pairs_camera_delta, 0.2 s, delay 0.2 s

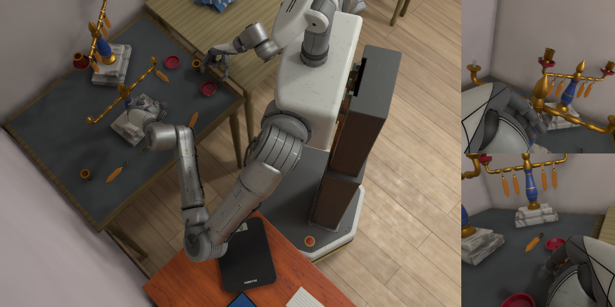R -68 -303 1905, -29 82 49, -86 -45 25, 47, tips 11 7 134, 16 94 136, 7 47 81, -11 43 72. L -277 -172 1681, 19 -46 87, 98 15 -13, 29, tips 15 -28 134, 24 -73 136, 7 -74 136, -11 -75 132. Base. Camera 1702, -7 -38 -92

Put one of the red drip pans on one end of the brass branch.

R: position x=-11 y=+31 z=+19 grip=-2 thumb thumb_x=+0 thumb_y=+0 thumb_z=-1 index index_x=+0 index_y=+0 index_z=-1 middle middle_x=-1 middle_y=+0 middle_z=+0 ring ring_x=+0 ring_y=+0 ring_z=-1 | L: position x=+0 y=+0 z=+0 grip=-1 thumb thumb_x=+0 thumb_y=+0 thumb_z=+0 index index_x=+0 index_y=+0 index_z=+0 middle middle_x=+0 middle_y=+0 middle_z=+0 | base forward=+0 left=+0 turn_left=+0.0
